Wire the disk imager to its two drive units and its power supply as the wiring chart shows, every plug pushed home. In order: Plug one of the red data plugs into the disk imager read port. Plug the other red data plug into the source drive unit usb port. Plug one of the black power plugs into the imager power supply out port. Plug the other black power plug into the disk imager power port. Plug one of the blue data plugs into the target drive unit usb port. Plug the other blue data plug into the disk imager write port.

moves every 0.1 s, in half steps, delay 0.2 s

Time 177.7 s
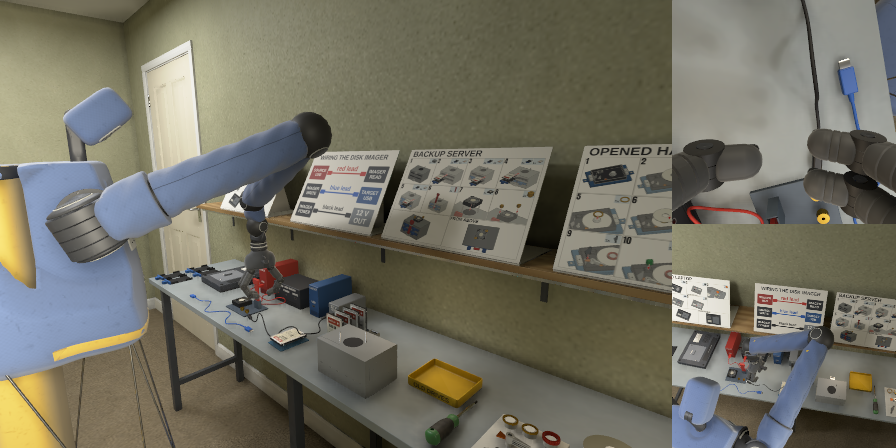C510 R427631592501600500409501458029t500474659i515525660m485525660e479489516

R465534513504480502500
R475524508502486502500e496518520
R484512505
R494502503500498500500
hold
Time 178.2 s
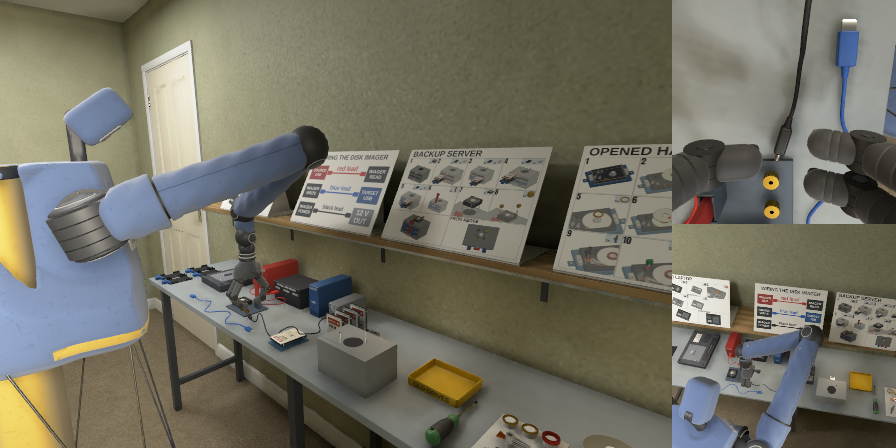C510 R415641597498600502422500437029t500474659i515525660m485525660e477496527

hold
hold
hold
hold
R498500500
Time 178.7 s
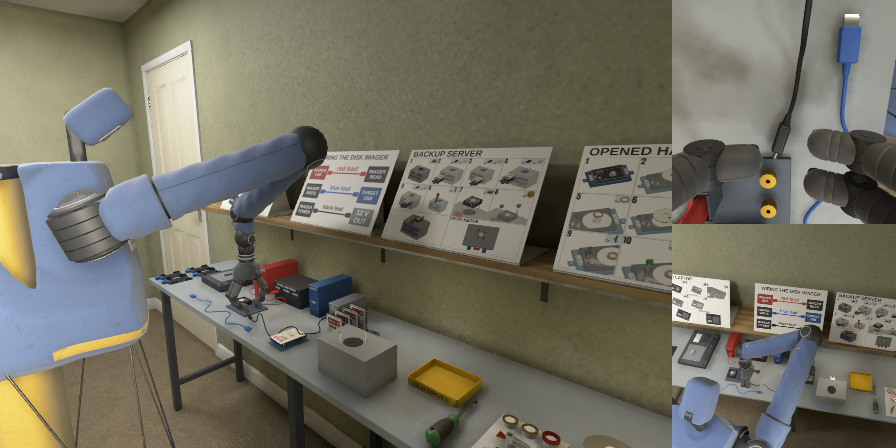C510 R415641597498600502423500436029t500474659i515525660m485525660e477496528

hold
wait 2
R496516504500506500500
R497534506500512500500
R497542506500514500500
R497540506500512500500
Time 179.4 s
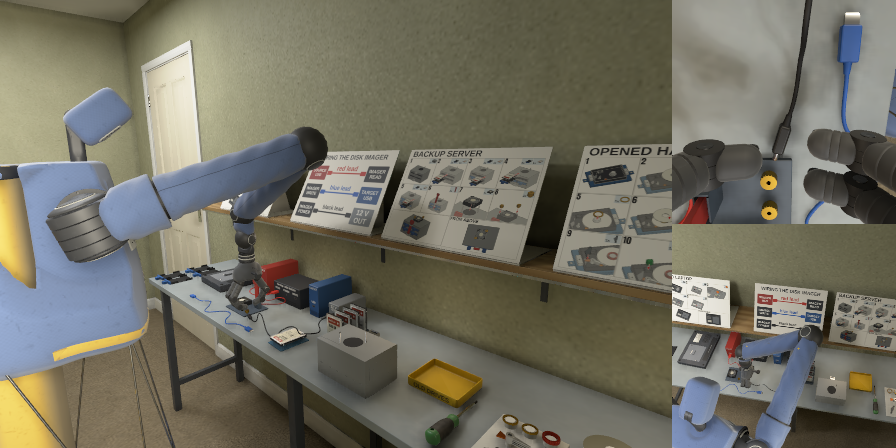C510 R415643597498600502422500438029t500474659i515525660m485525660e477498528

R496532504502508500500
R496526502
R496520500
R498518500
R498510500e497504506
